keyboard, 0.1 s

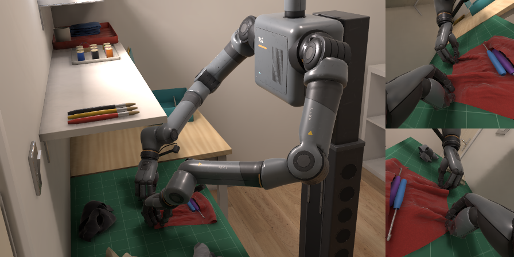R -190 787 1298, 0 99 -10, -26 -10 -96, 0, tips 17 43 121, 24 56 124, 6 55 123, -13 53 121. L -148 785 1158, -9 99 11, 70 14 -70, 3, tips 17 -41 122, 25 -60 125, 6 -60 125, -14 -60 121. Base. Camera 1581, -2 38 93, 100 6 0

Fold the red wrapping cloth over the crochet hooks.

L> z19 thumb 0 2 0
